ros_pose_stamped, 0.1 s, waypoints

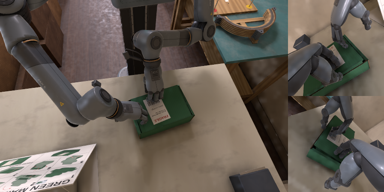R 543 -155 908, 1 -13 -99, -4 99 -13, 77, tips 16 0 124, 28 93 125, 6 93 124, -17 93 121. L 459 -59 908, -4 -10 -99, -99 -13 5, 19, tips 17 -29 124, 25 -64 125, 6 -66 125, -14 -65 121. Base. Camera 776 -146 1520, -45 10 -89, 20 98 1
right_pose: {position: {x: 0.5434, y: -0.1551, z: 0.9076}, orientation: {x: -0.019, y: 0.998, z: -0.064, w: 0.003}}
right_gripper: {position: 0.0769}
right_thumb: {thumb_x: 0.0164, thumb_y: -0.0001, thumb_z: 0.1236}
right_index: {index_x: 0.0278, index_y: 0.0933, index_z: 0.1251}
right_middle: {middle_x: 0.0056, middle_y: 0.0933, middle_z: 0.1245}
right_ring: {ring_x: -0.0168, ring_y: 0.0934, ring_z: 0.1209}
left_pose: {position: {x: 0.4587, y: -0.0586, z: 0.9078}, orientation: {x: 0.751, y: -0.659, z: 0.017, w: 0.050}}
left_gripper: {position: 0.0194}
left_thumb: {thumb_x: 0.0168, thumb_y: -0.0290, thumb_z: 0.1237}
left_index: {index_x: 0.0251, index_y: -0.0642, index_z: 0.1246}
left_middle: {middle_x: 0.0056, middle_y: -0.0656, middle_z: 0.1245}
left_ring: {ring_x: -0.0142, ring_y: -0.0650, ring_z: 0.1206}
base: {forward: 0.0000, left: 0.0000, turn_left: 0.000}

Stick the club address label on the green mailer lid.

right_pose: {position: {x: 0.5432, y: -0.1545, z: 0.9036}, orientation: {x: -0.020, y: 0.997, z: -0.071, w: 0.003}}
right_gripper: {position: 0.0773}
right_thumb: {thumb_x: 0.0165, thumb_y: 0.0000, thumb_z: 0.1236}
right_index: {index_x: 0.0278, index_y: 0.0951, index_z: 0.1248}
right_middle: {middle_x: 0.0056, middle_y: 0.0935, middle_z: 0.1245}
right_ring: {ring_x: -0.0171, ring_y: 0.0936, ring_z: 0.1208}
left_pose: {position: {x: 0.4833, y: -0.0398, z: 0.9023}, orientation: {x: 0.751, y: -0.658, z: 0.013, w: 0.051}}
left_gripper: {position: 0.0187}
left_thumb: {thumb_x: 0.0169, thumb_y: -0.0296, thumb_z: 0.1240}
left_index: {index_x: 0.0250, index_y: -0.0639, index_z: 0.1247}
left_middle: {middle_x: 0.0056, middle_y: -0.0647, middle_z: 0.1244}
left_ring: {ring_x: -0.0145, ring_y: -0.0658, ring_z: 0.1206}
base: {forward: -0.0001, left: 0.0000, turn_left: 0.000}
